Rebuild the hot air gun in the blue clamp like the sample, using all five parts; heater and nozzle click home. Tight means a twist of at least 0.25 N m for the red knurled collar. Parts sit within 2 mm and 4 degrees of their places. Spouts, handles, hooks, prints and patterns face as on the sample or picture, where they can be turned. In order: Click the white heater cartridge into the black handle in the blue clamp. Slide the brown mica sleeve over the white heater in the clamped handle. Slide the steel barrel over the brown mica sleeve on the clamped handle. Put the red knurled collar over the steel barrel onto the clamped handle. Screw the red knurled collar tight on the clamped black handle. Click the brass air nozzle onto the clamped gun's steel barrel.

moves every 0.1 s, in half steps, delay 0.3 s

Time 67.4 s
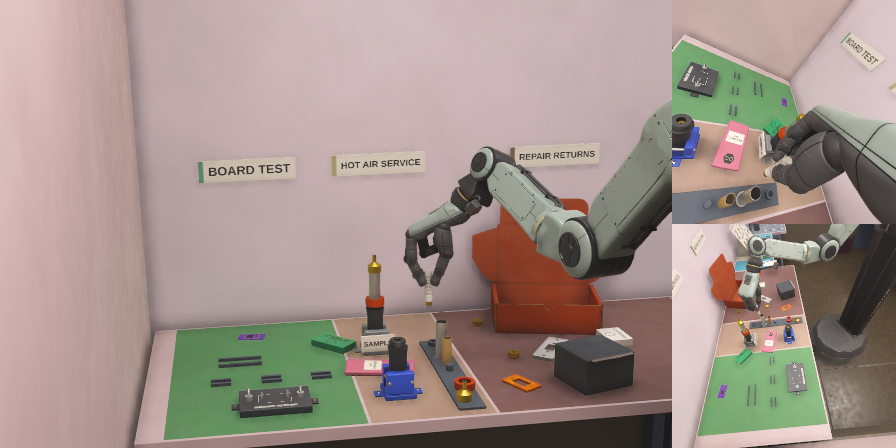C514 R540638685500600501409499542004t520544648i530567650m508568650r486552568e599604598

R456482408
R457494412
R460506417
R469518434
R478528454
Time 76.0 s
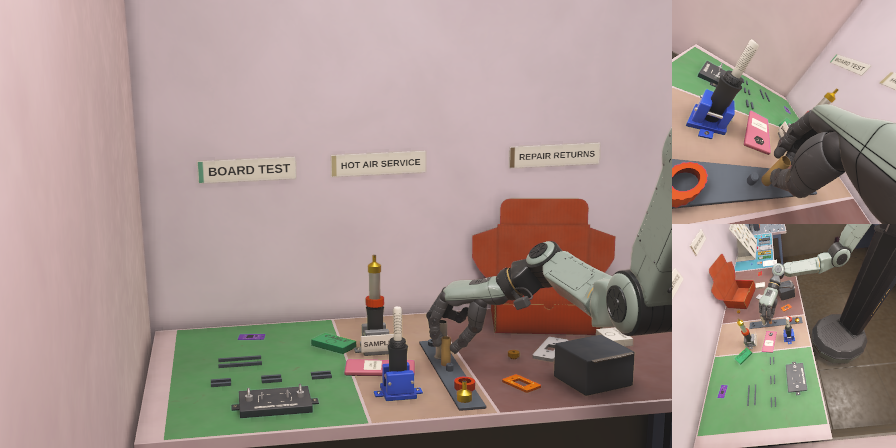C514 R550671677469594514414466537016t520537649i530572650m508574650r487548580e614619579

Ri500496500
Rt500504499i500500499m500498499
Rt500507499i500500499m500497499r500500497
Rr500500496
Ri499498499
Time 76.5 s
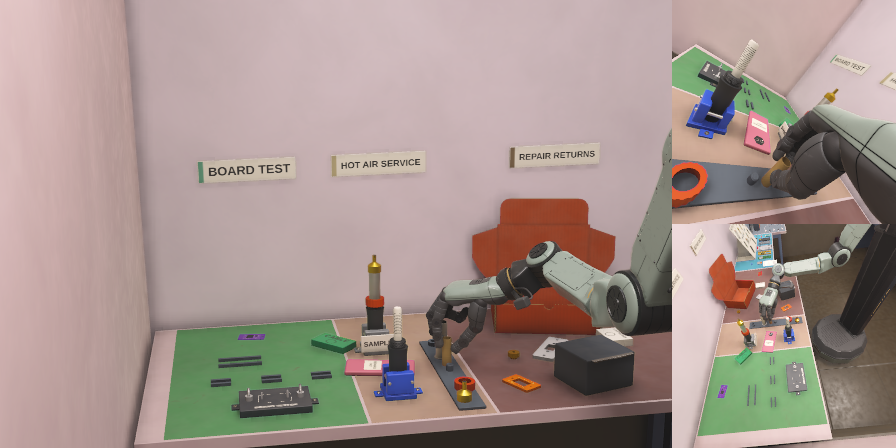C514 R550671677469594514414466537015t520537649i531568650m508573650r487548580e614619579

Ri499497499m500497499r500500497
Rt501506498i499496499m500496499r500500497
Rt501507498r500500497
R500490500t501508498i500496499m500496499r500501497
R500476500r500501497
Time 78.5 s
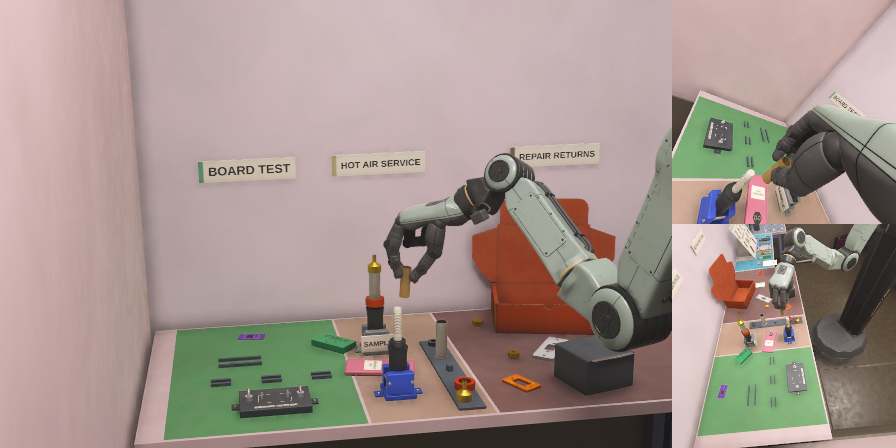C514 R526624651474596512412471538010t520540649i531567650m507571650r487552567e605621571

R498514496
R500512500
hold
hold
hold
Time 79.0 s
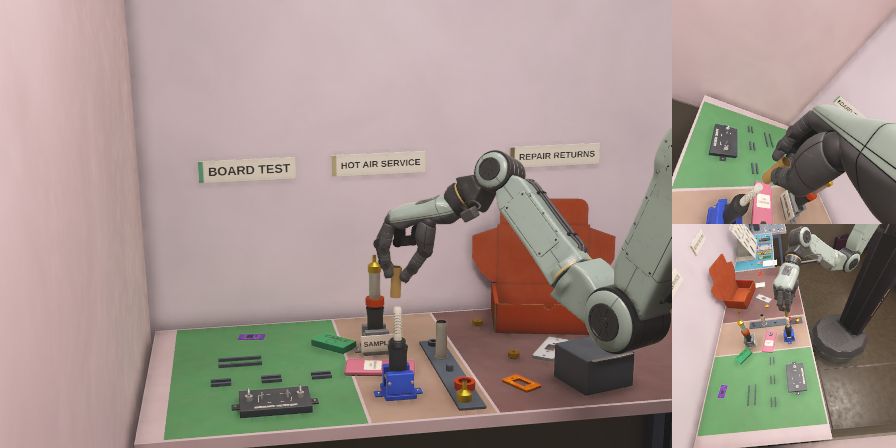C514 R523625648474596511412471538010t520539649i531567650m507571650r487552567e604621570

R500506500498500496500
R501512501498500493500
R500516500497500492500
R499518501496500493500
R499516501498500496500
R500514500
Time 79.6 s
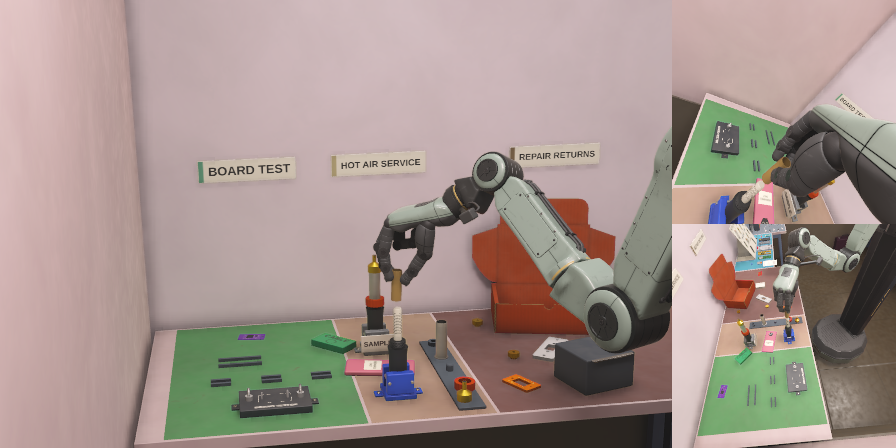C514 R523627648477597510411475538010t520539649i531567650m507571650r487552567e603621570

R501514499
R500510500
R500506500
R500502500
hold
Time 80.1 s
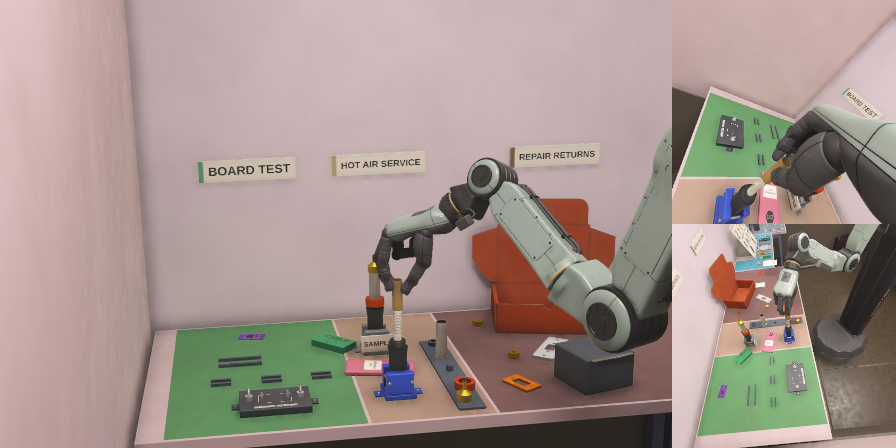C514 R523631648480598509410478538010t520539649i531567650m507571650r487552567e603621570

hold
R500512500
R500524500
R500536500
R500542500
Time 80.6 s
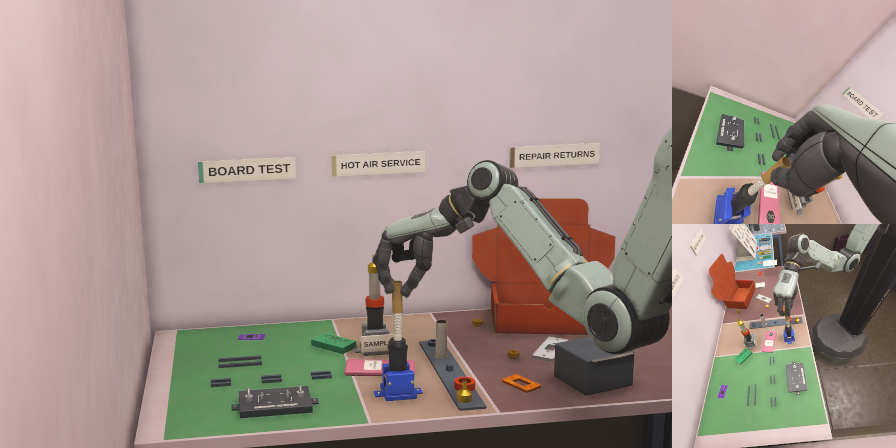C514 R523632648480598509410478538010t520539649i531567650m507571650r487552567e603621569

R501542499
R501538499
R500528500
R500518500t500507498i499497499m500497498
R500508500t500502500i500499500m500499500
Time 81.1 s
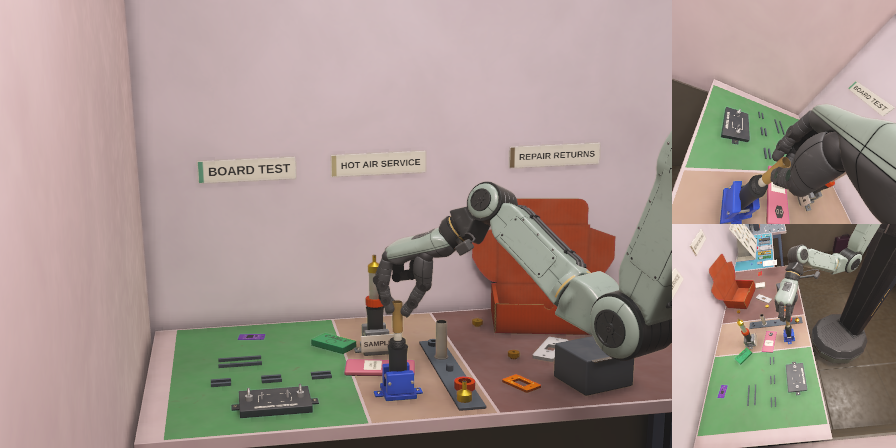C514 R523643648480598509410478538010t520539649i531567650m507571650r487552567e605622566

R500502500500502500500t500499500i500501500m500501500
hold
Rt500499500i500501500m500501500
Rt500499500i500501500m500501500
Rt500497500i500503500m500503500
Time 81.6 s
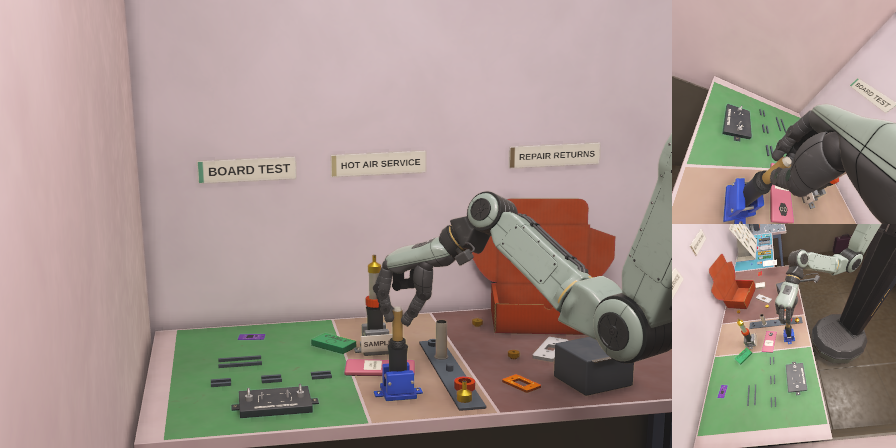C514 R523645648480598509411478539013t520538649i531568650m508572650r487552567e606623565

Rt500493500i500509500m500507500r500499503
Rt500500499i500504500m500501500r500497507
R500490500t500499500i500504500m500502500r500497508
R500478500t500497500i500505500m501503500r500498508
R500466500t500493500i500509500m501508500
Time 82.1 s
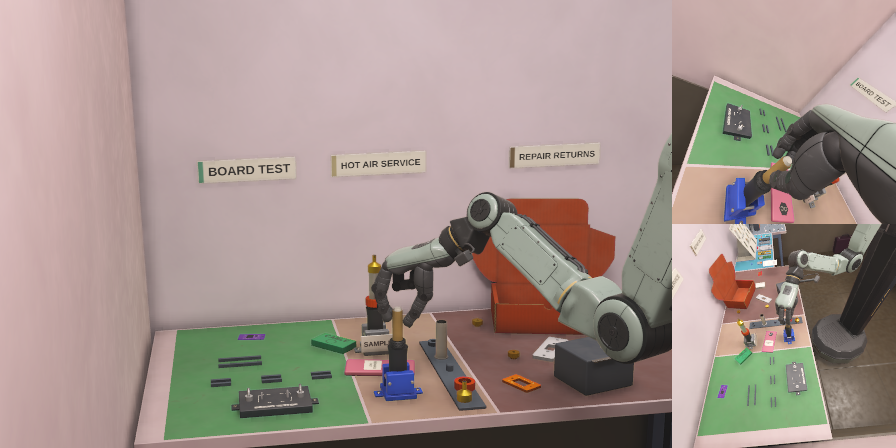C514 R523646648480598509411478539023t520533649i531575650m508577650r487550570e606623565

R501458501t500495500r500500503
R509464514500504500500r500500502
R519478529500510503500
R531492549502518504500
R544504567502524504500
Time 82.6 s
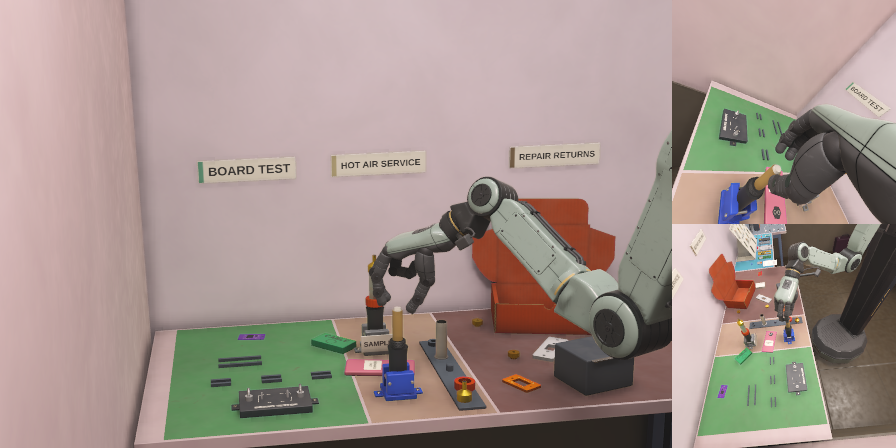C514 R524637649480597510411478540036t520529649i531584650m508584650r487548579e604622568

R551516577503530506500
R551524580506532506500
R551530577506534506500
R548536574506534506500
R545542568507530504500
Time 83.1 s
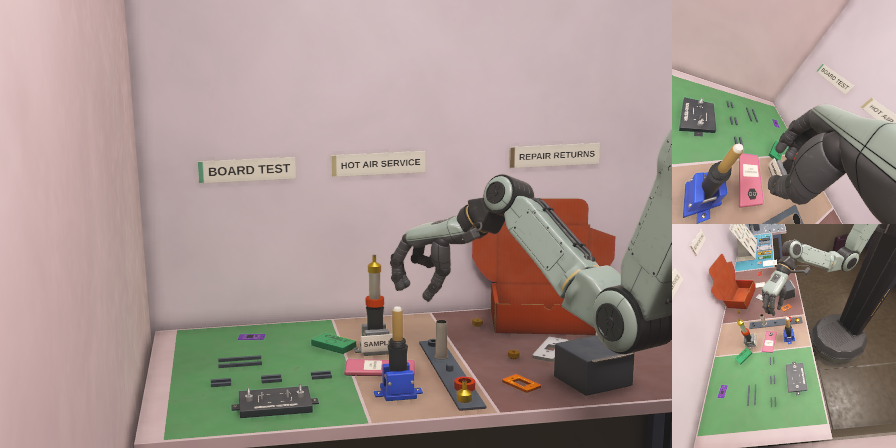C514 R536639668478596517424473560036t519528649i531584650m508584650r487548580e607621570

R541546561506528503500
R529548545506522503500
R516546527504516501500
R509538511503510500500
R501526501
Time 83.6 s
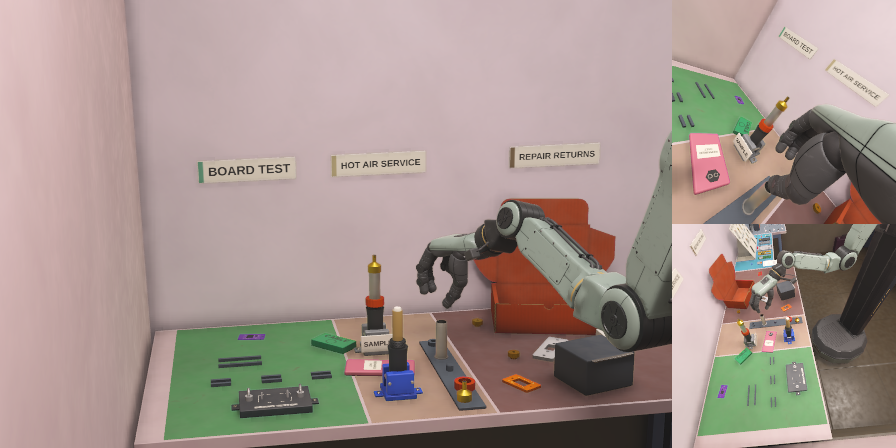C514 R547650686480594526444467576036t519528649i531584650m508584650r487548580e610621571

R499514499
hold
hold
R500510500
R499520501
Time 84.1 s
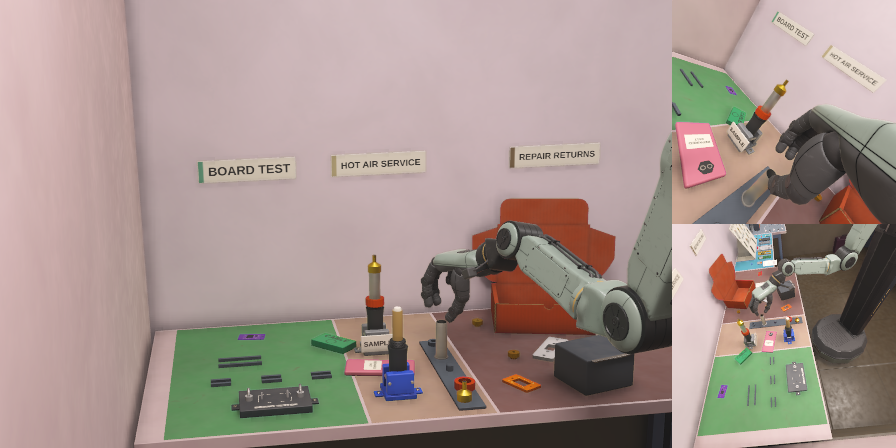C514 R548656687481594528448466578036t519528649i531584650m508584650r487548580e610622570

R499528501501500499500
R499532501
R500532500
R501530499t500503500i500498500m500498500
R501524499t500506500i500495500m500495500
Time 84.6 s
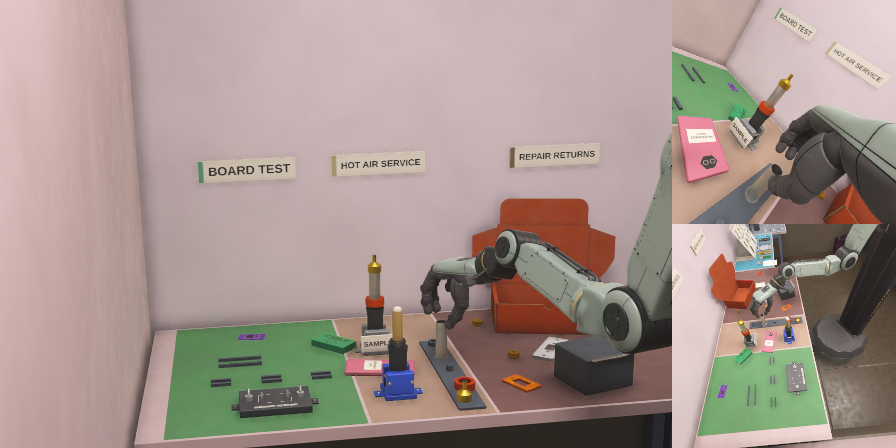C514 R548662688481594528447466578036t519528649i531584650m508584650r487548580e610622570

R500516500t500506500i500495500m500495500
Rt500505500i500494500m500494500
Rt500504500i500494500m500494500
R500500500t500504500i500494500m500494500
Rt499500500i500494500m500494500
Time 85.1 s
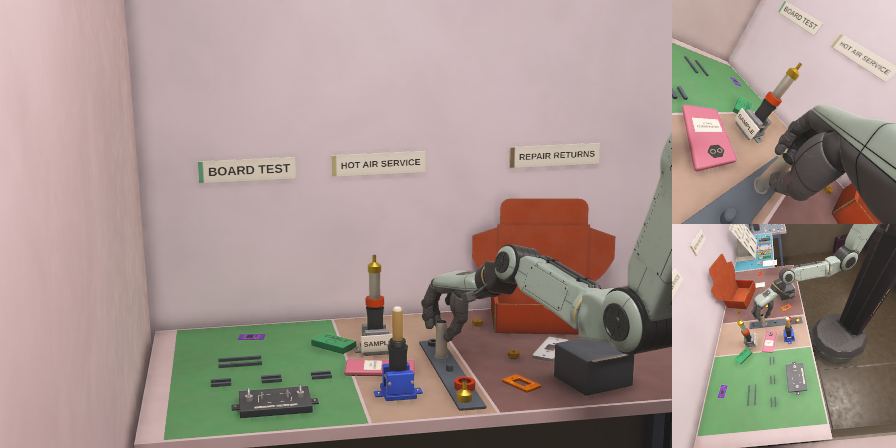C514 R548668688481594528447466578024t520534649i531578650m508578650r487548580e610622570

Ri500494500m500500499
Rt500506498i499498499m500497498
Rt501514496i499497498m499495497r500501497
Rt502516496i499496498m499493498r500500496
Rt502514497
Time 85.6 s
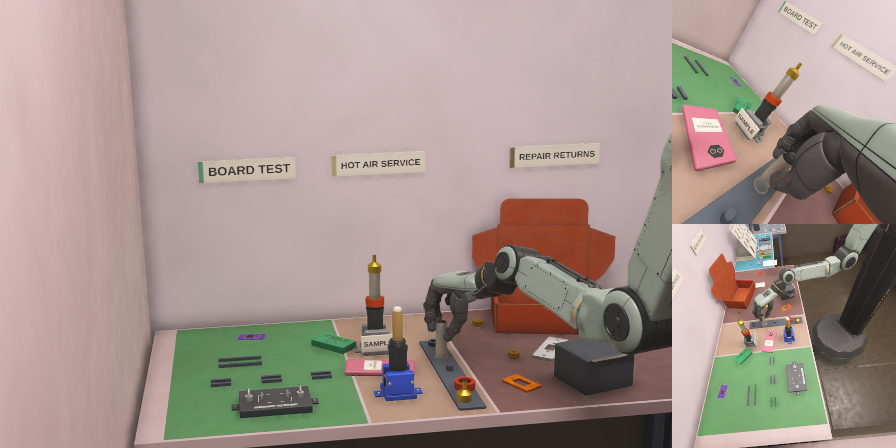C514 R548668688481594529447466578019t519535649i531571651m509574650r487548580e610622570

Ri499494498r500500497
R499498501t501512497r500500497
R499488501r500500497
R499476499r500501497
R497464497t501513496i498494498r500501497
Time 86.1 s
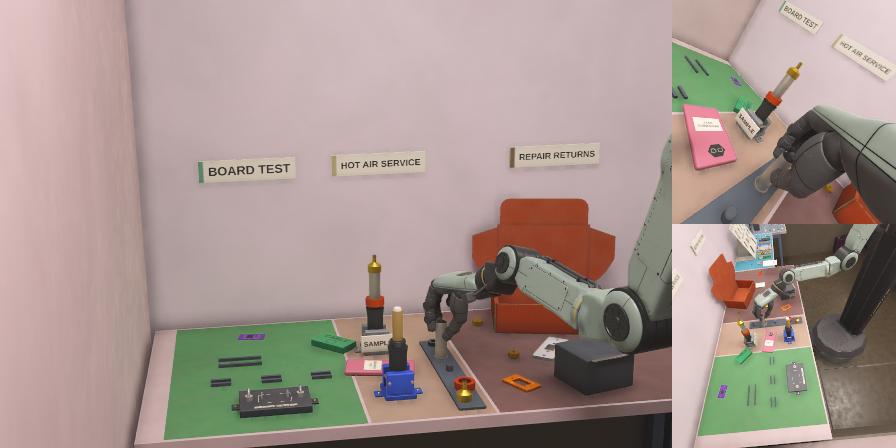C514 R548668688482594528447466578016t520537649i531572650m508573650r487549574e610622570

R494454492t501515496i498493498m500492497r500501497
R487442479499500499500t501516496r500501497
R477432464497500497500t501517495i499492498
R469426454496500496500i499492497m500492496r500501498
R463428446494498497500r500502499
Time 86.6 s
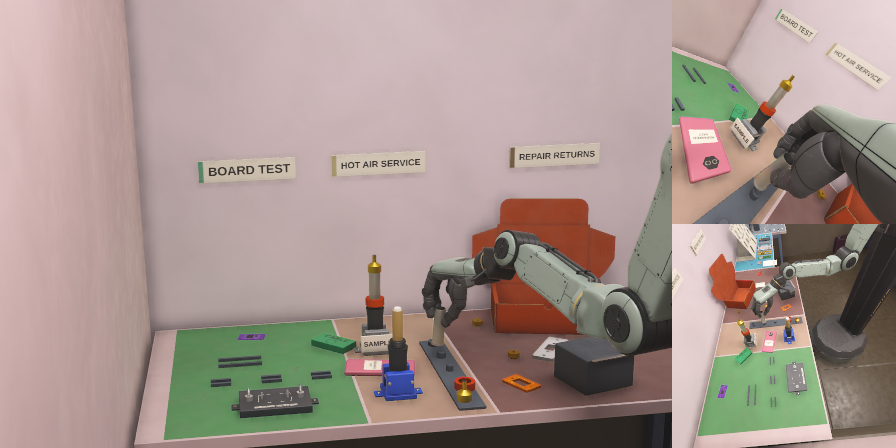C514 R547657685482594528447466578015t520538649i531572650m508573650r487550569e610622569

R462430441494500497500
R462432441494500497500
R459432439494500497500
R458436437494500497500
R458440437494498497500
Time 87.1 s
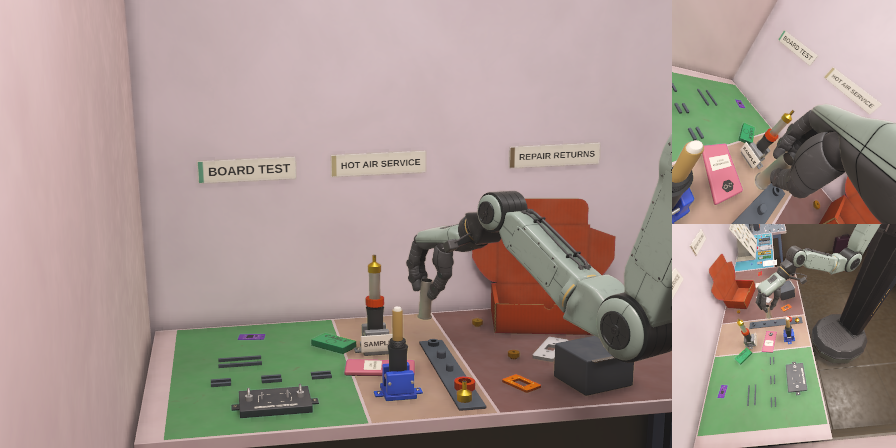C514 R537637670484596525447471579015t520538649i531571649m508572649r487552568e606623565

R459446439494498497500
R466456446
R471468455497500497500
R477482467
R484496476
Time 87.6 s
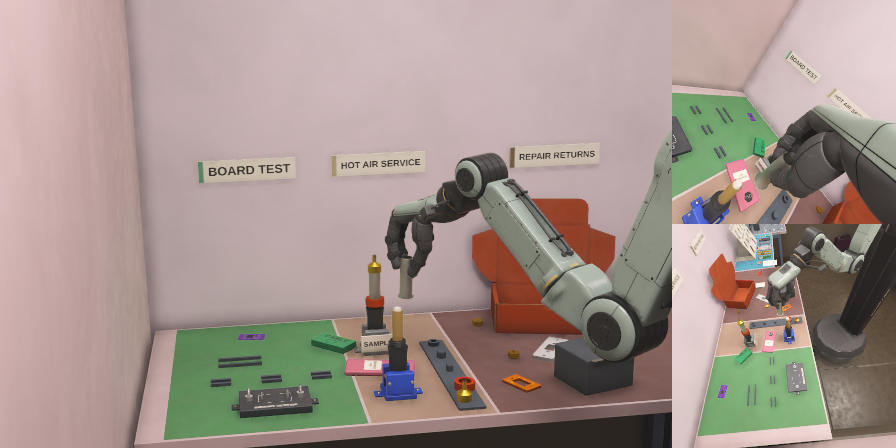C514 R526622653486597521446475580015t520538649i531571649m508572649r487552568e600622564

R494508489
R498514496
R500510500
Rt500518494m500493498
hold
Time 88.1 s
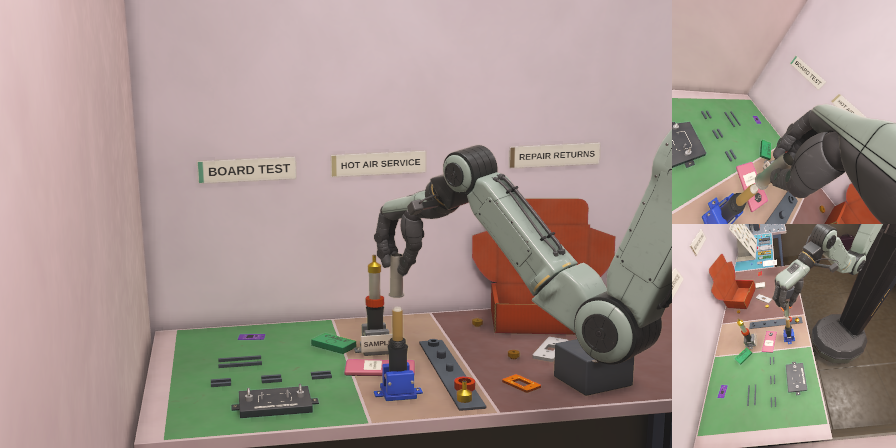C514 R523621648487597520446476580015t520538649i531571649m508572649r487552568e598622563

hold
R500510500499500499500
R500520500498500496500
R500522500
R500518500
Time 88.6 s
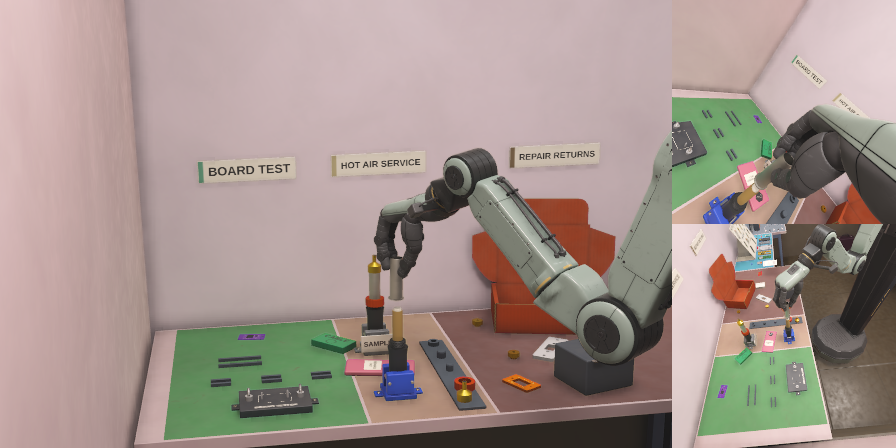C514 R523622648488597520445477580015t519538649i531571649m508573650r487552568e599622563

R500516500
R500514500
R501514499
R500512500
R500506500
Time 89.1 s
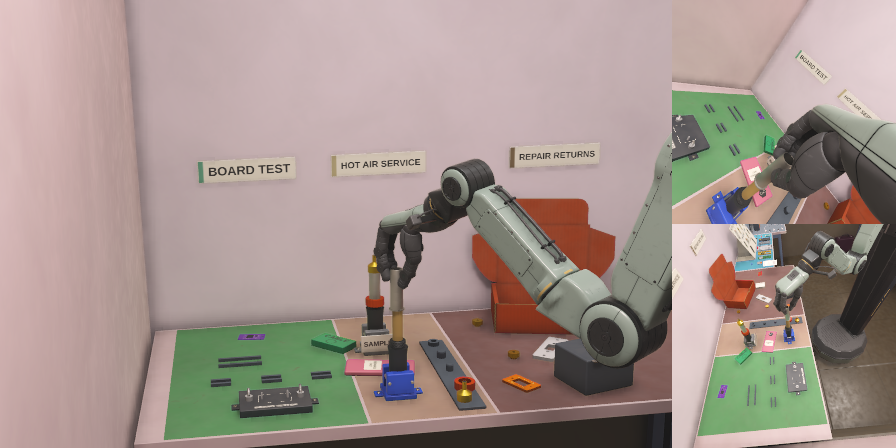C514 R523628648489597519445478581015t519538649i531571649m508573650r487552568e600623561

hold
hold
hold
R500510500
R500522500
R501534499
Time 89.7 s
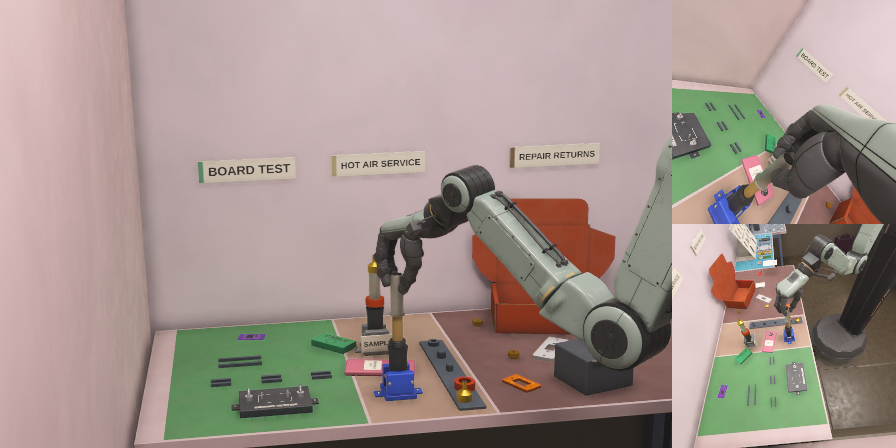C514 R523629648489597519445478581015t519538649i531571649m508573650r487552568e601623560

R501540499
R500538500
R500532500
R501524499
R500516500t501513496i499494498m499494497
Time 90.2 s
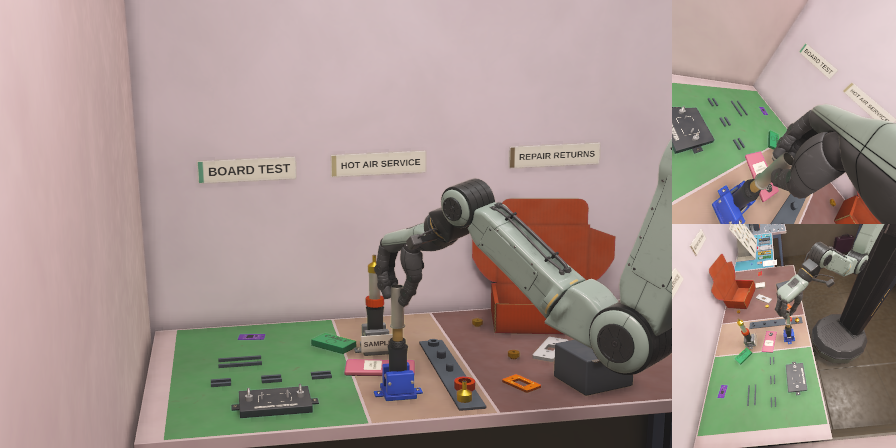C514 R523637648489598519445478581015t519538649i531571649m508573650r487552568e603624558

R500508500t500504499i499498499m500498499
Rt500499500i500501500m500501500
hold
Ri500501500m500501500
Rt500500499i500501500m500501500
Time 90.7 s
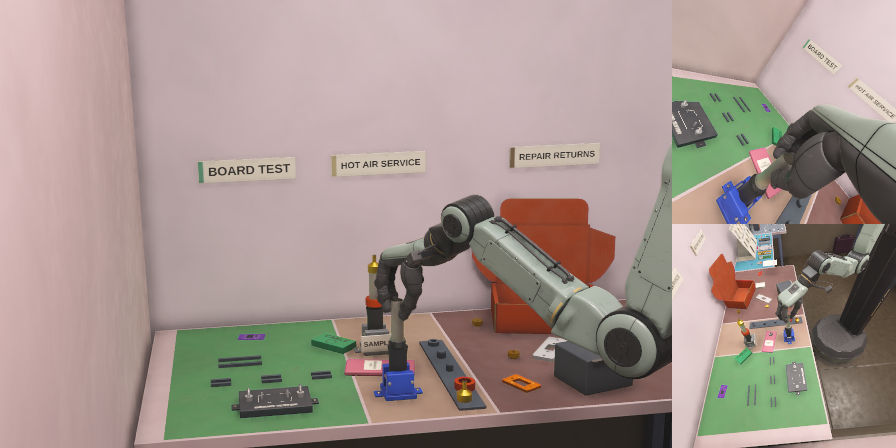C514 R523642648489597520445478581016t519537649i531572649m508573650r487552568e604625556

Rt500498500i500503500m500503500
Rt500493500i500508500m500508500r500498503
Rt500491500i500510500m500510500r500497507
Rt500495500m500506500r500497508
Rr500499507
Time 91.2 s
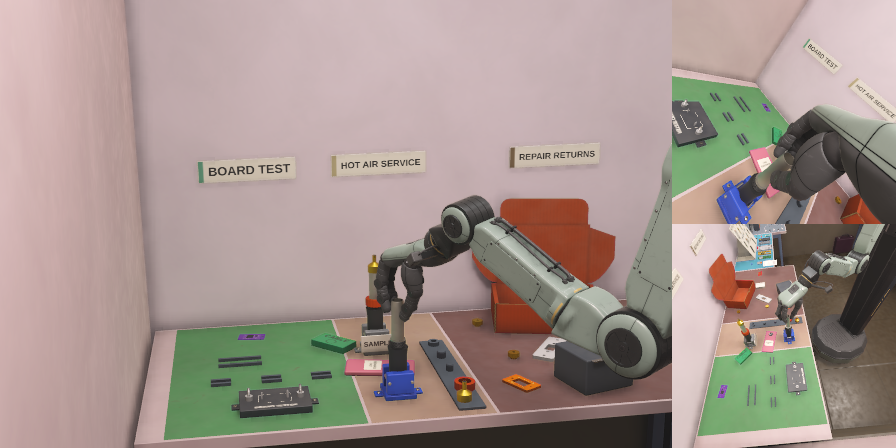C514 R523642648489597519445478581022t519535648i531575649m508577650r487552568e604625556

R500496500t500499500m500501500r500499505
R500486500t500496500i499504500m500504500
R500474500t500493500i499507500m500506500r500500502
R500460500m500505500
R506452500499498499500
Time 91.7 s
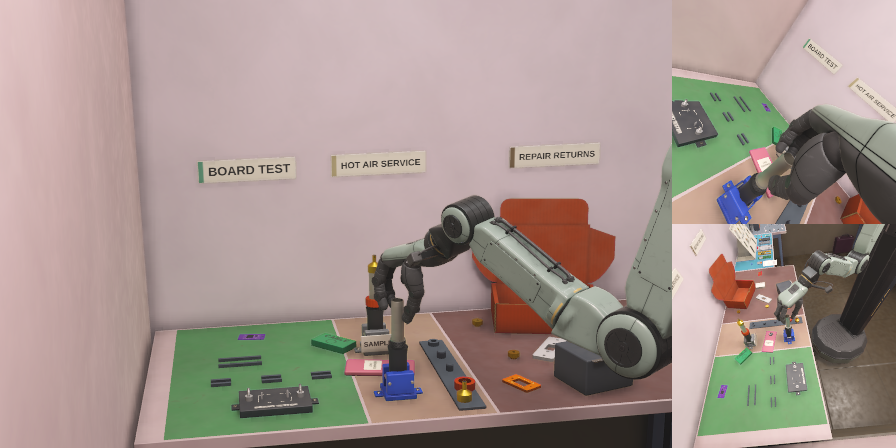C514 R523642648489597519445478581037t519528648i531584649m508585650r487548578e604625557

R527462501497490497500
R551478505494482497500
R574502507493476496500
R585524507490470493500
R581546505489466492500
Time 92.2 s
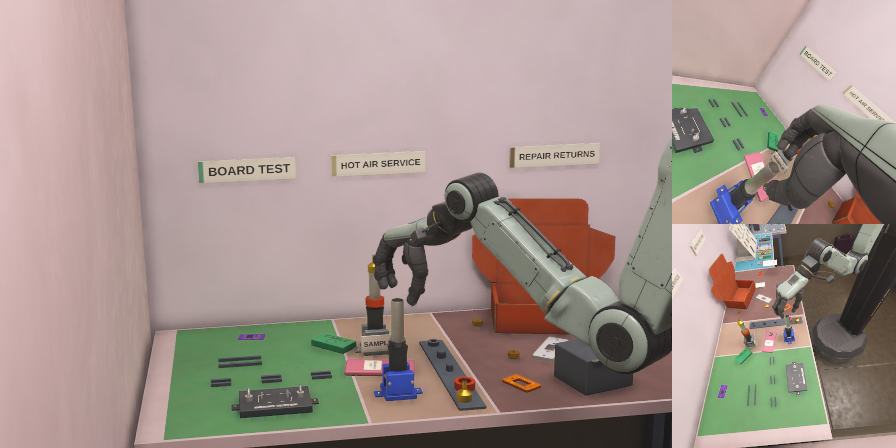C514 R527632648489598518441479578050t519521648i530591649m508591650r487549580e604624560

R568560504491466492500
R554572505493466490500
R543580505493466490500
R533584504493468490500
R523584502493472490500
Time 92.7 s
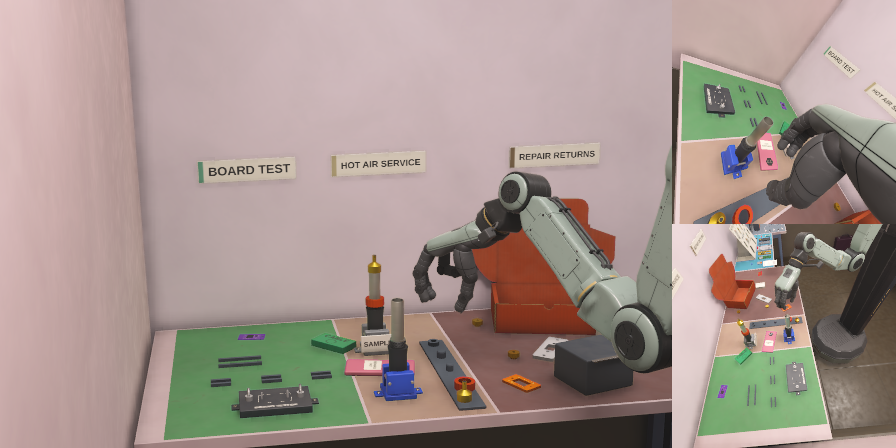C514 R548643649492599507419489557050t519521648i530591649m508591650r487549580e612625561

R510574501497478492500
R503560500498482493500
R501542499
R500526500500498500500
R501512499
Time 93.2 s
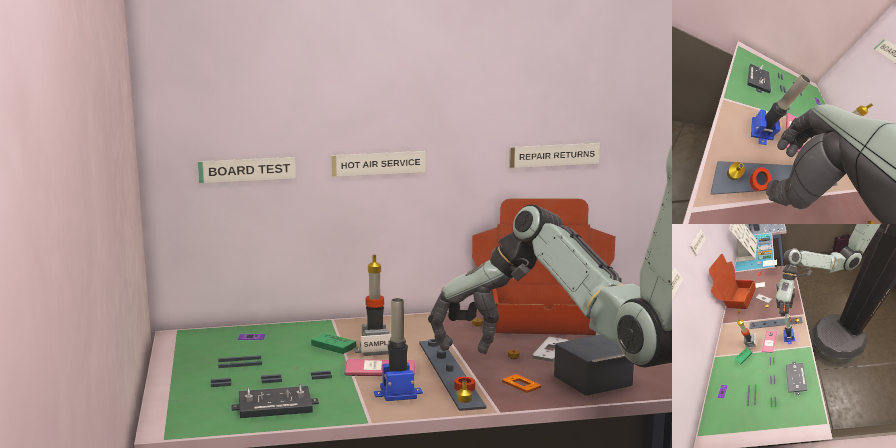C514 R554665649499600500406499534050t519521648i530591649m508591650r487549580e613624564

hold
hold
hold
R499508501
R499518501
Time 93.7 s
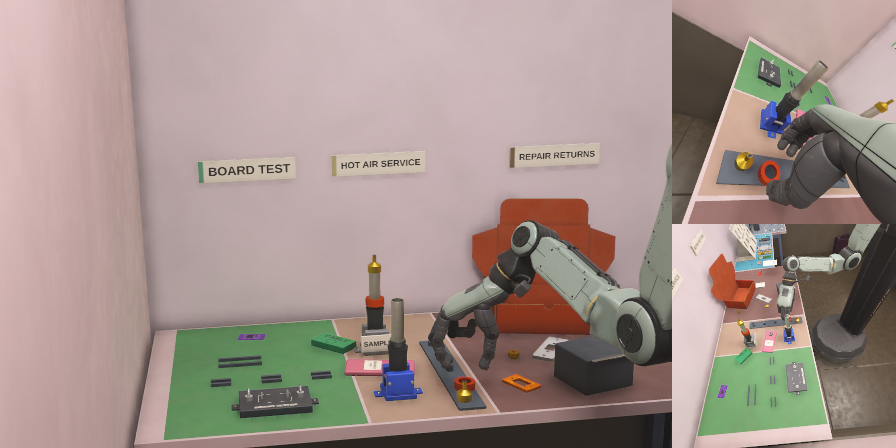C514 R555670649500600500405500531050t519521648i530591649m508591650r487549580e613624564

R499526501
R499530501
R500530500
R500526500t501503500i500499500m500498500
R500520500t501506500i500496500m500495500
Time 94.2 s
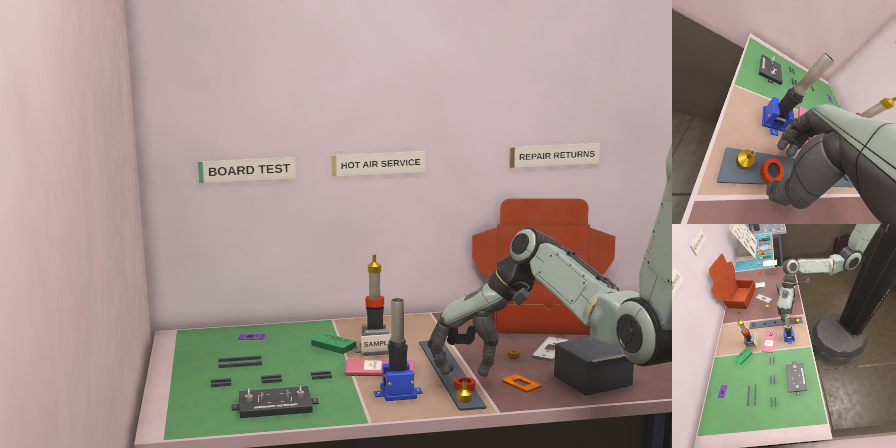C514 R554675649500600500405500531050t519521648i530591649m508591650r487549580e613624564

R500514500m500495500
R500508500t500504500i500496500m500495500
Rt500503500i500497500m500495500
Rt500503500i500497500m500495500
Rt500503500i500497500m500495500
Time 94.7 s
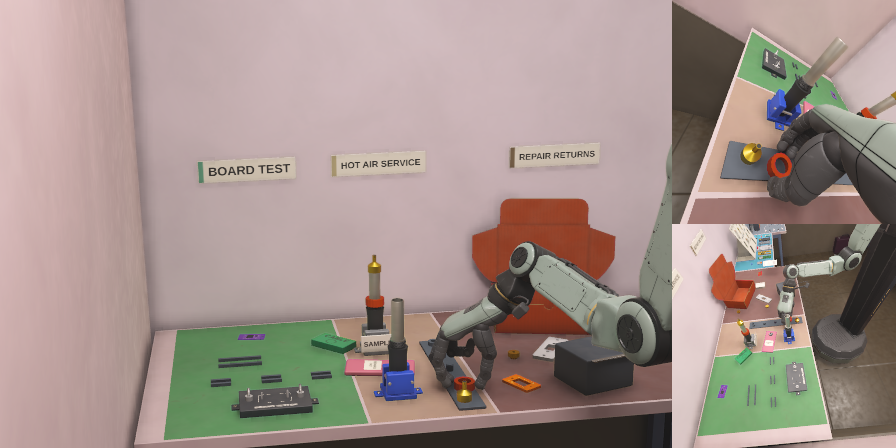C514 R554680649500600500405500531040t520527648i530587649m508585650r487549580e613624564

Rt500499500i500497500m500501500
Ri500497501m500501500
Ri500497501
Ri500496500
Ri500493500
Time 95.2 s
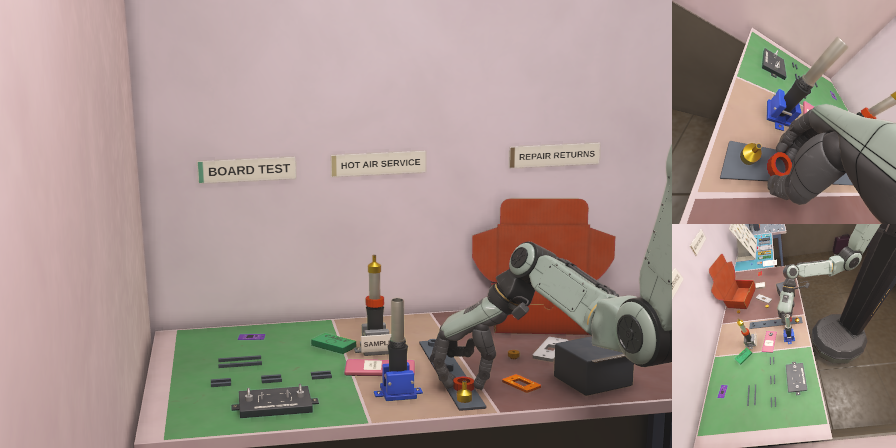C514 R554680649500600500405500531036t520527649i530582650m508583650r487549580e613624564

Rt500505499i500497499m500498499
R501500499t501512498i499495498m500495498r500500497
R501490499t501519496i499493497m499492497r500500496
R499474501500498500500t502518496i499491498m499493498
R496448502500490500500i499490498m500493498r500500497
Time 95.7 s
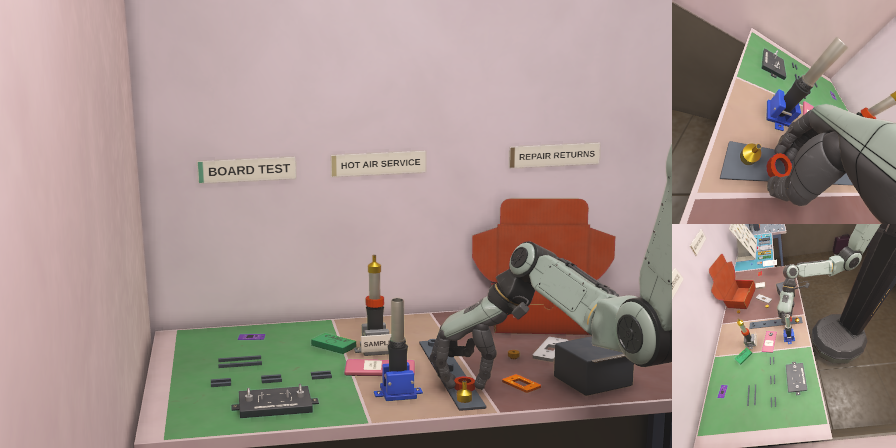C514 R554680649500600500405500531033t519528648i531580650m508581649r487549579e613624564

R492428500500484500500r500500497
R483412500500478500500r500500497
R475402501500474500500r500501497
R466400501499470499500r500501497
R459404499499470499500
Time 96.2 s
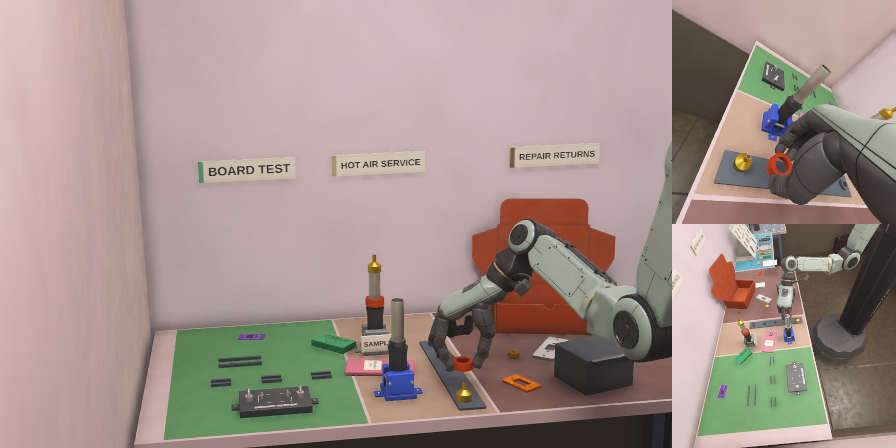C514 R552664649500600500402500520031t520530648i531580650m508581649r487549573e612623568

R450406500499470501500r500501497
R443410498499468501500
R438416499499470499500
R435426499499474499500r500501499
R435442499499478501500
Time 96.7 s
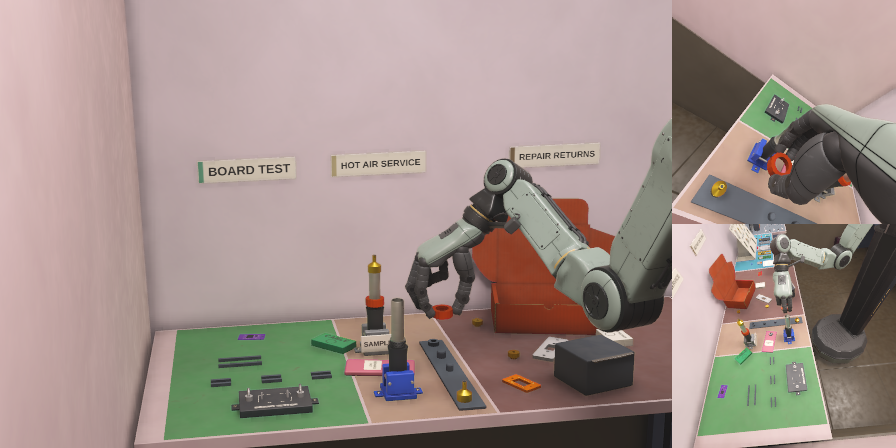C514 R540638649500600501400500492031t520530648i531580650m508581649r487550569e602614584

R441460498499482501500
R455486498500486500500
R470508499500490500500
R486518500
R494518500
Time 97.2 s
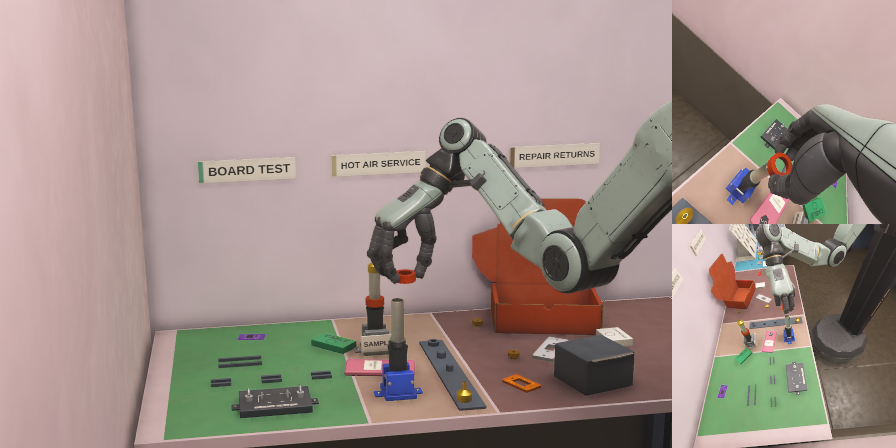C514 R524625648501600500404501472031t520530648i531580650m508581649r487551568e590604594

R501512499
R501504499
R500500500501500501500
hold
R500502500
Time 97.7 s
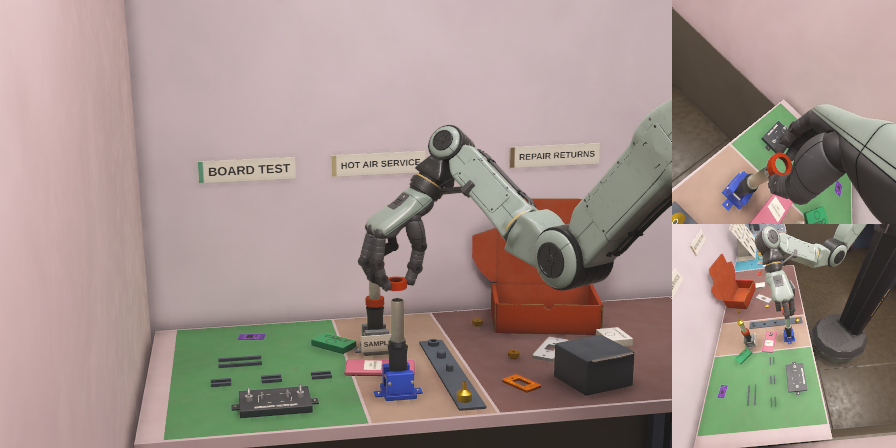C514 R522628648501600500405501470031t520530648i531580650m508581649r487551568e589604594

R503510500499500501500
R503518500
R503522500499500501500
R503524500499500501500
R500522500
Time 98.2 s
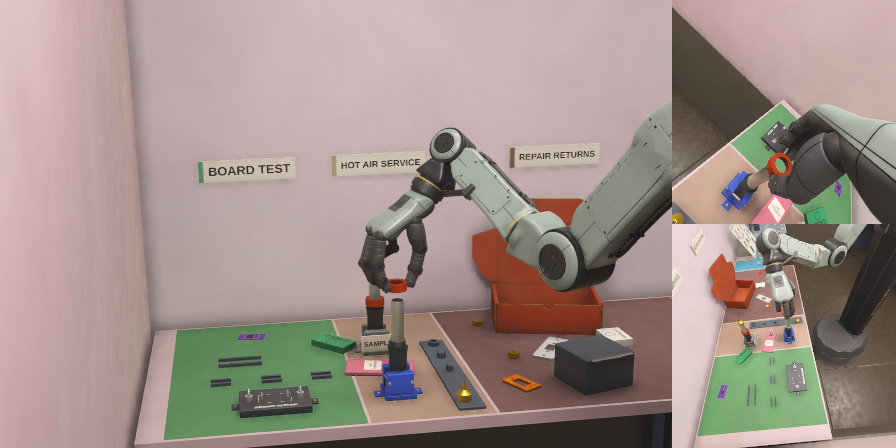C514 R522631648500600500405500470031t520530648i531580650m508581649r487551568e590605593

R500516500
R500514500
R500514500
R500514500
R500512500
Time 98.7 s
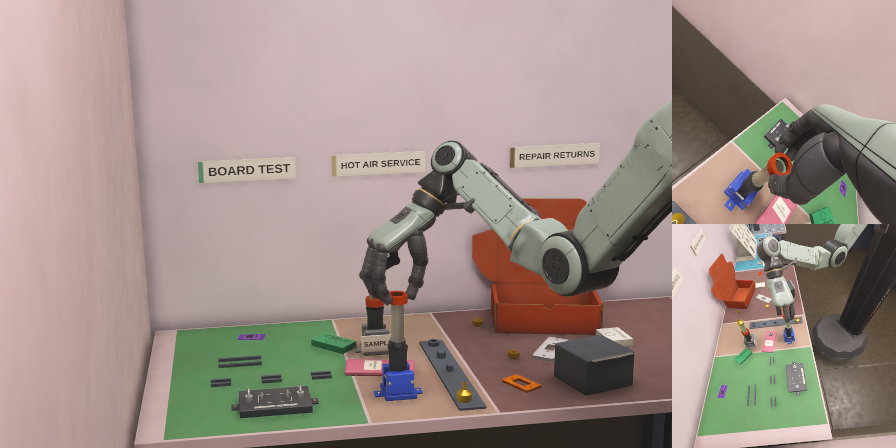C514 R523636648499600499405499470031t520530648i531580650m508581649r487551568e591606592

hold
R501502499
hold
R500500500
hold
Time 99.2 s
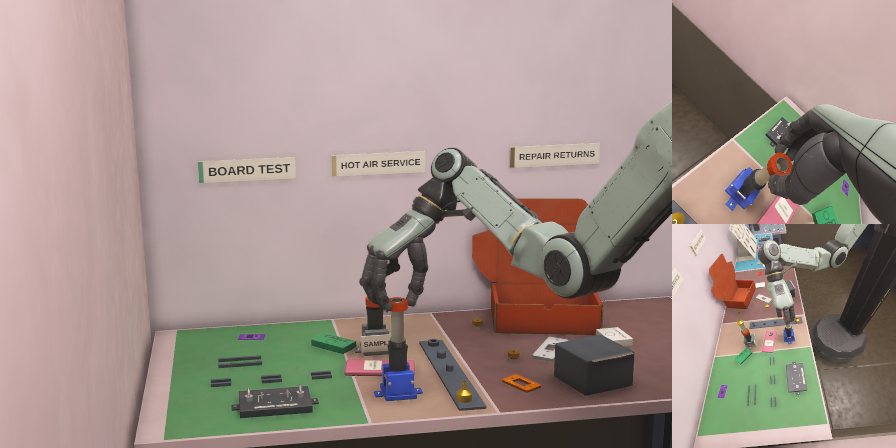C514 R523639648499600499405499470031t520530648i531580650m508581649r487551568e592607592

R500504500500496500500
R500508500500490500500
R500514500500482500500
R500518500500476500500
R500522500500470500500
R500524500500466500500
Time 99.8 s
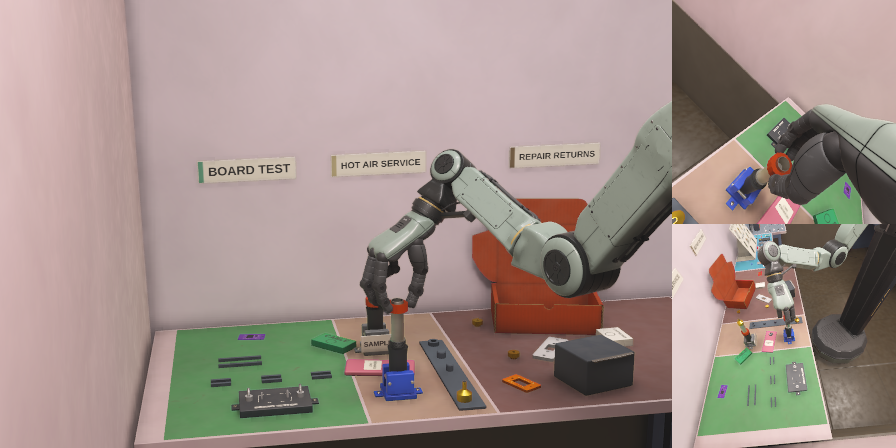C514 R523640648499600499407499464031t520530648i531580650m508581649r487551568e591605593

R500522500500466500500
R500522500503466500500
R500522500503466500500
R499522499500470500500
R499518499500476500500
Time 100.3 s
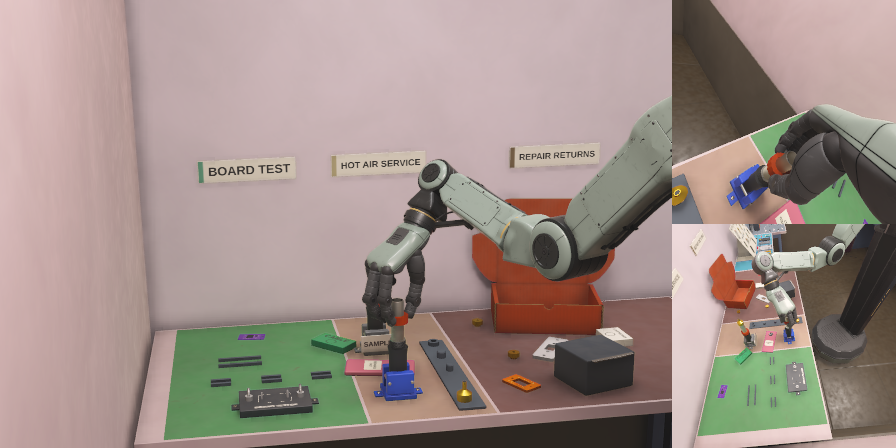C514 R523646648499600499422499438031t520530648i531580650m508581649r487551568e586599599

R500516500501482499500
R501514501501488499500
R500514500500494500500
R500514500
R500512500
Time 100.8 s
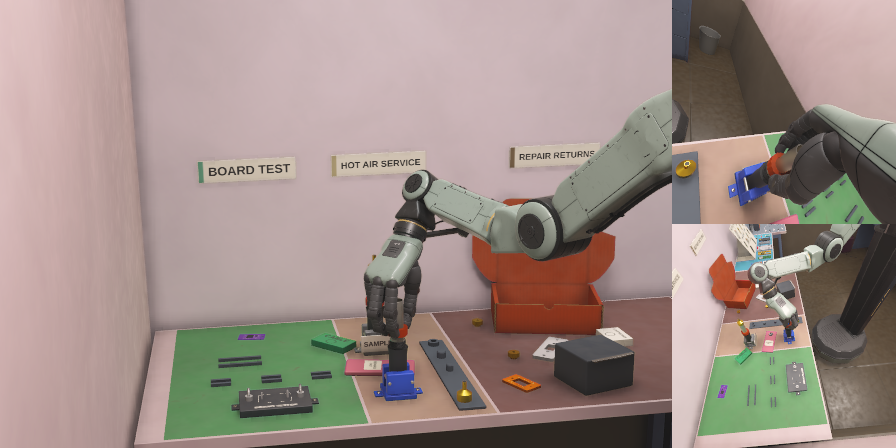C514 R523652648500600500439500421031t520530648i531580650m508581649r487551568e582593603

R500508500
hold
hold
R500504500500514500500t503519496i498489497m500492498
R500504500500532500500
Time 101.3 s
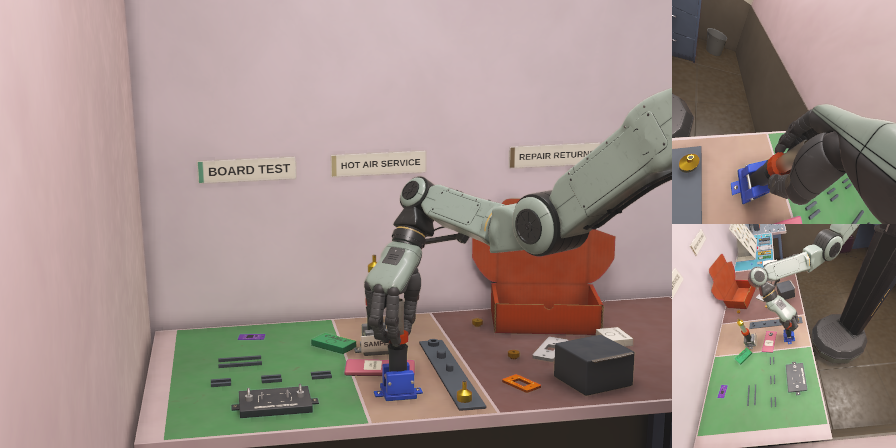C514 R523655648500600500440500420031t520529648i531580650m508580649r487551568e582592603

R500504500500550500500
R500504500500566500500t502520495
R500504500500576500500
R500504500500582500500
R499504499500582500500
